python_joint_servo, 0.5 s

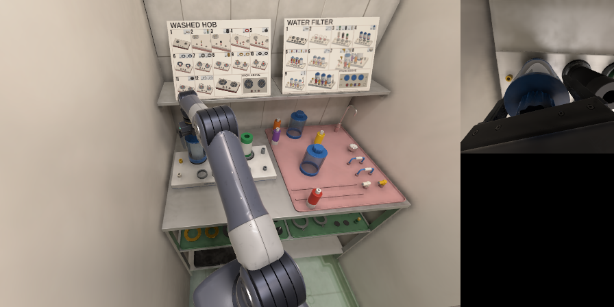R joints 2 62 38 0 80 -2, 695 -19 149, 0 0 -100, 0 -100 0, 102. Torso joints 509. Base. Camera 16 119 738, 64 -30 -70, -43 -90 0
arm.servo_j([0.031, 1.084, 0.662, 0.001, 1.394, -0.036])
arm.gripper.move(0.102)
torso.move(0.509)
base.move(0.000, 0.000, 0.000)

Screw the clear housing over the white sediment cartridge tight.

arm.servo_j([0.031, 1.090, 0.654, 0.001, 1.397, 0.853])
arm.gripper.move(0.085)
